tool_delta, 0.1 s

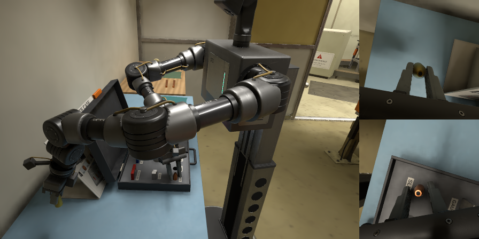R 3 650 701, 17 94 -30, -87 0 -49, 32. L -376 564 498, -34 94 1, 1 0 100, 23. Base. Camera 697, 2 47 88, 100 -3 0

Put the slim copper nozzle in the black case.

R506500482 L487510495497500508477 B500500500
